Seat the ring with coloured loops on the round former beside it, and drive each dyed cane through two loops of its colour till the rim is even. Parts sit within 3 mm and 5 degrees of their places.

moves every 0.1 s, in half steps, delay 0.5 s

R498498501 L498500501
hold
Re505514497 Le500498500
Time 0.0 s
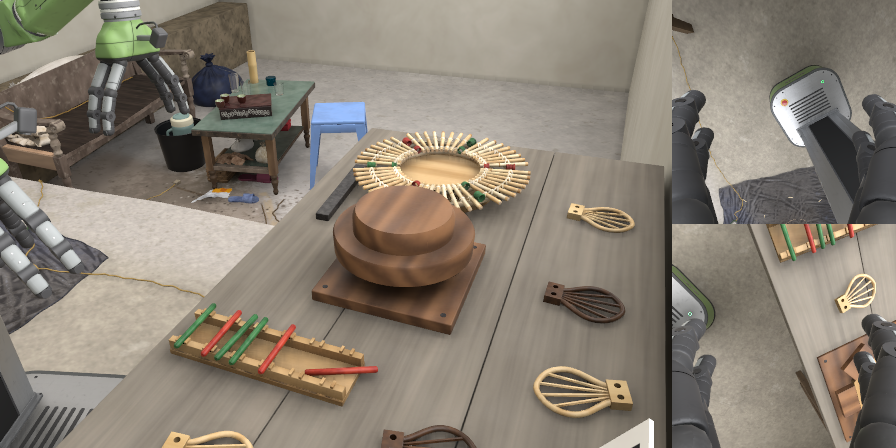C531 R418587382531595502570478432126t518426647i518574647m482574647r482426647e341563417 L418587484503599485442490420126t518574647i518426647m482426647r482574647e350556516

L498498501
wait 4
B502502497
B508508490
B517516479
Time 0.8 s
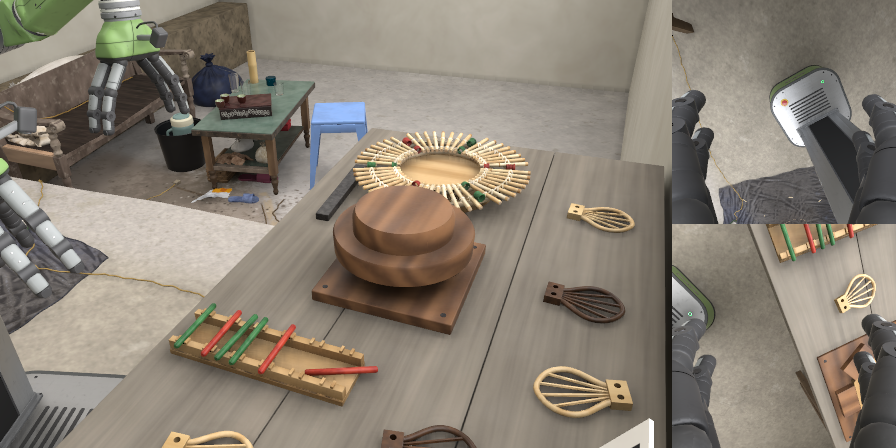C531 R418587382531595502570478432126t518426647i518574647m482574647r482426647e341565416 L418587484502599485442490419126t518574647i518426647m482426647r482574647e350556516

B526524469
B533530460
R510502506 B539535453
B544539447
B547541444
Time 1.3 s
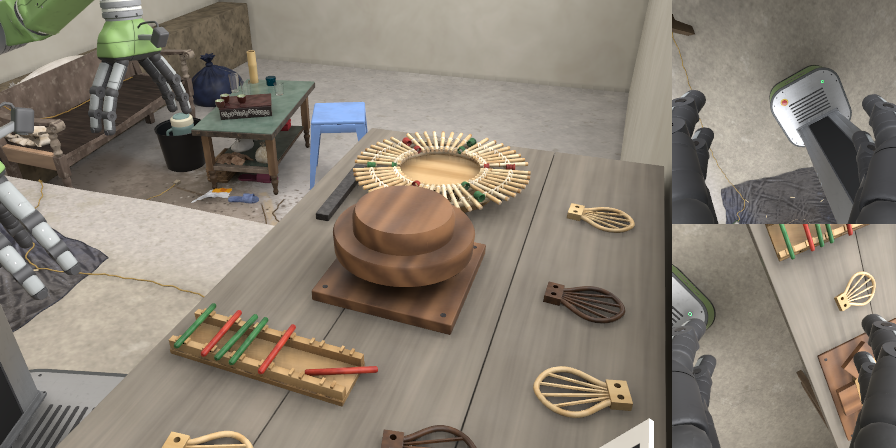C531 R418587381532595501568478430126t518426647i518574647m482574647r482426647e343565419 L421587484503599486439490421126t518574647i518426647m482426647r482574647e355556518

B549542442
B548542442
B547541443
B544538447
B538534454
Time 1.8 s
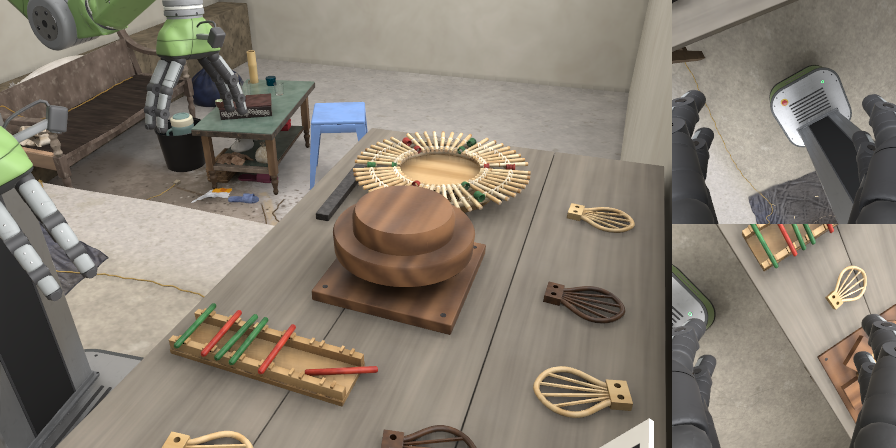C531 R426587382531595495554478419126t518426647i518574647m482574647r482426647e358565432 L448587482499599485426490434126t518574647i518426647m482426647r482574647e388556528

B532529461
B525523469
B517516479
B508508489
hold
